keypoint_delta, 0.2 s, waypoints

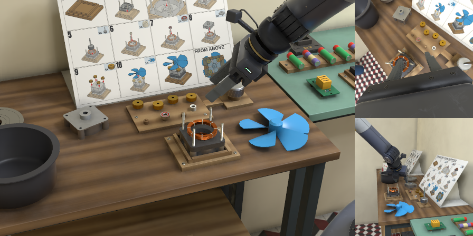R 87 646 1071, -64 76 13, 17 -2 99, 59. Base. Camera 772, 1 56 83, 100 -1 0

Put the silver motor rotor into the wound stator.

R517484538505500567518502502 B500500500
